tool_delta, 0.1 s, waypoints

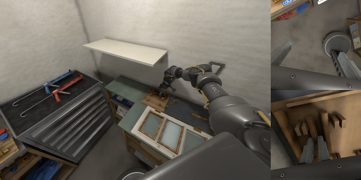R 251 646 633, -16 98 8, -46 0 -89, 11. L -592 323 37, 0 100 0, 93 0 36, 110. Base. Head -21 43. Camera 681, 0 68 73, 100 0 0

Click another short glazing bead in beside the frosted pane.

R500501498501501500489 L500500501 B500500500 E505500
